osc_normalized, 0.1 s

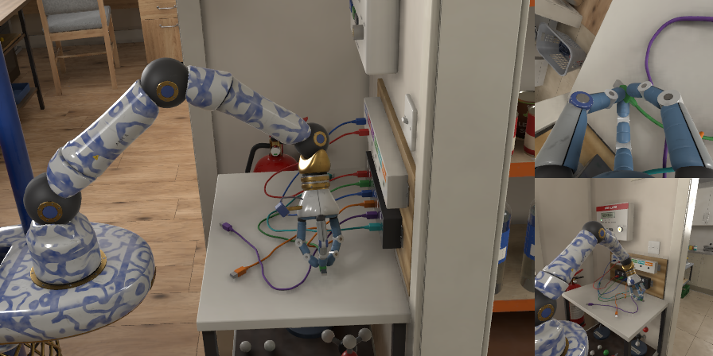R 601 -21 911, 4 -48 -87, -8 87 -49, 7, tips 0 -7 144, 13 6 146, -12 6 146. Base. Camera 553 -1216 1763, -4 88 -48, 100 1 -6

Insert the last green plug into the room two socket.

[0.000, 0.000, 0.000, 0.000, 0.000, 0.000, 1.00, 0.000, 0.000, 0.000, 0.000, 0.000, 0.000, 0.007, 0.006, -0.005, 0.000, 0.000, 0.000]
